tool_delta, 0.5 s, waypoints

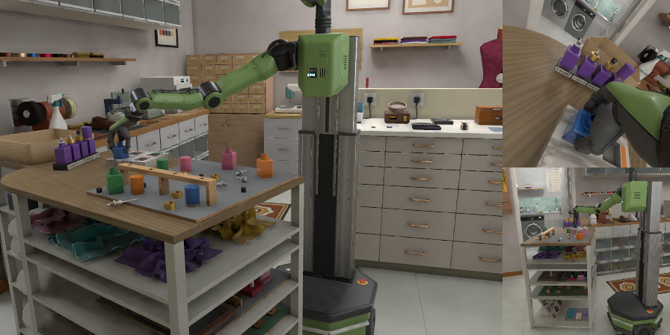R -515 316 1634, 0 100 1, -92 -1 39, 39, tips 15 19 124, 24 72 125, 7 74 125, -10 42 56. Base. Camera 1260, 0 24 97, 100 2 0

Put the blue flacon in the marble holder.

R499500509500501500485t501519496i499490498m500489497r500500501 B500500500
